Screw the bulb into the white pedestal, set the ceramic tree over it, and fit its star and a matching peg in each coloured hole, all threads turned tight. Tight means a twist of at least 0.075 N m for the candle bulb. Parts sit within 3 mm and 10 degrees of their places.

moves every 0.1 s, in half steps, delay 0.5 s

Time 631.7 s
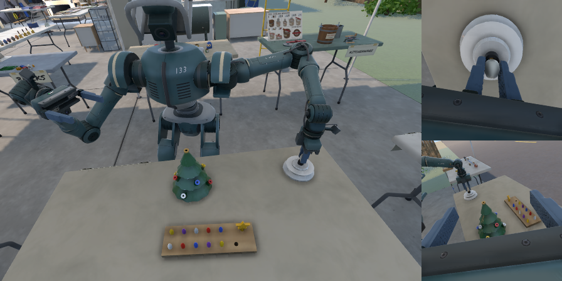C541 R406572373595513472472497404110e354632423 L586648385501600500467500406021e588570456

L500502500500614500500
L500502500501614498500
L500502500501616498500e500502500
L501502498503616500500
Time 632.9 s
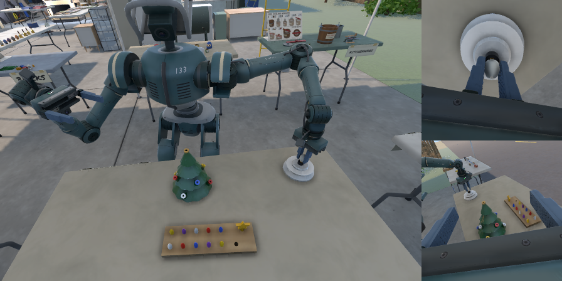C541 R406572373595513472472497404110e354632423 L586649385501600499469501595021e588571456

L500502500500538500500
L500502500501538498500
L501502498501536498500
L501502498502528501500
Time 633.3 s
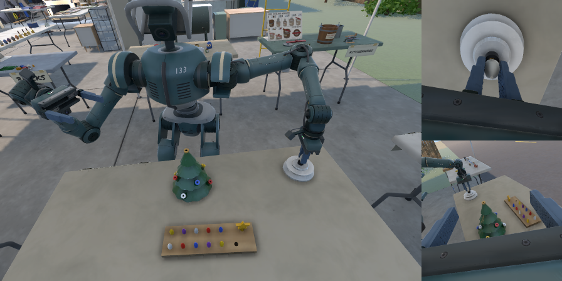C541 R406572373595513472472497404110e354632423 L586649385501600500516500599021e588572456

L500502500500520500500
L500502500501514498500
L500500500500498500500
hold
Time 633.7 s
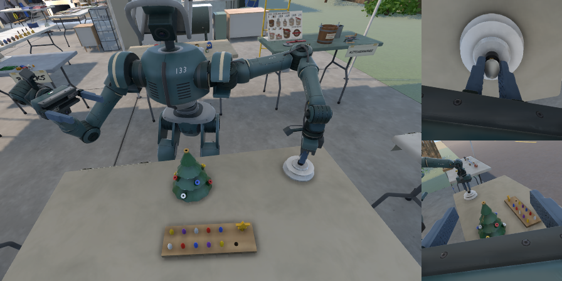C541 R406572373595513472472497404110e354632423 L586649385501600500545500589021e588571456

hold
hold
hold
L500502500500508500500
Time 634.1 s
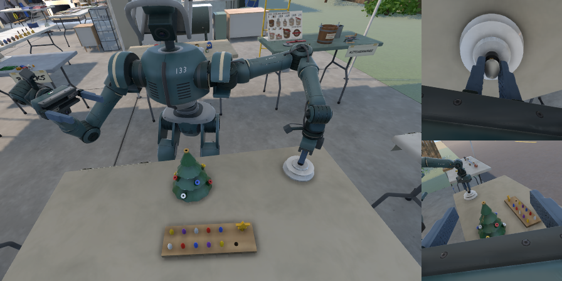C541 R406572373595513472472497404110e354632423 L586649385501600500549500587021e588571456

L500504500500520500500
L500504500502526501500
L500504500502524501500
L500504500500514500500
hold
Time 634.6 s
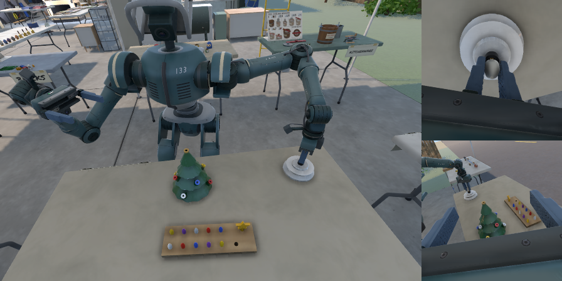C541 R406572373595513472472497404110e354632423 L586649385501600500551500586021e588571456

hold
L500500500500500500500
hold
hold
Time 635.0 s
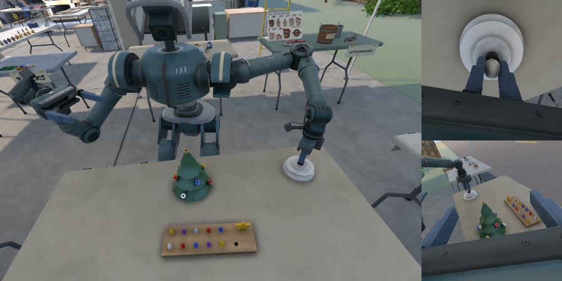C541 R406572373595513472472497404110e354632423 L586649385501600500562500578021e588571456

hold
L500500500500500500540
L500500500500500500540
L500500500500500500540
L500500500500500500540
L500500500500500500540
hold
